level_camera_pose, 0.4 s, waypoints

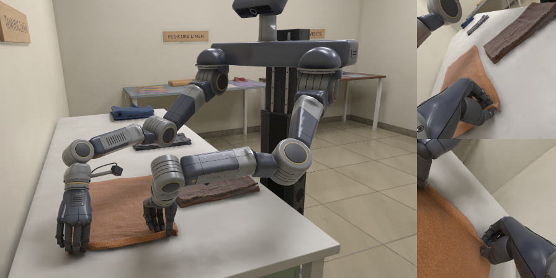R -335 484 713, -15 99 -6, 35 0 -94, 5, tips 15 36 124, 21 58 125, 4 55 125, -12 57 121, -28 55 109. L -124 483 778, 0 100 0, 35 0 -94, 4, tips 15 -34 125, 21 -52 126, 4 -54 125, -13 -52 122, -27 -54 109. Base. Camera 1301, -1 28 96, 100 3 0
R416621428485599494535500406005t500500500i500500500m500500500r500500500l500500500 L469621444500600500535500406004t500500500i500500500m500500500r500500500l500500500 B500500500

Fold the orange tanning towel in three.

R416622429486599494535500406000t500505501i500492500m500492500r500492500l501493500 L469622444500600500535500406000t501489497i500509498m500507499r500504500l500505500 B499500500
